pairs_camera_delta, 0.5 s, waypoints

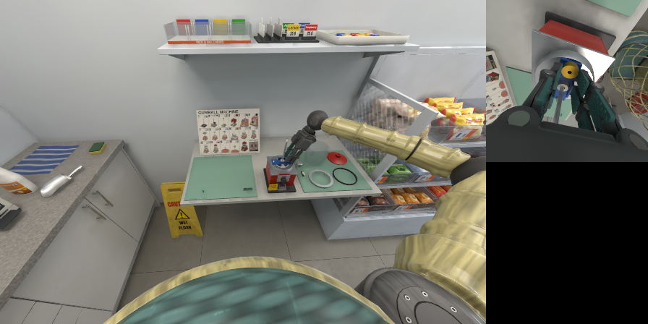R 249 -26 863, -34 68 65, 5 70 -71, 26. Base. Head -14 44. Camera 763, 0 -72 -70

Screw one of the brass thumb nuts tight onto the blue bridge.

position x=+35 y=+4 z=+16 rotation rx=-0.3 ry=-0.3 rz=-0.1 grip=-1 | base forward=+0 left=+0 turn_left=+0.0 | head pan=+0.2 tilt=+0.0
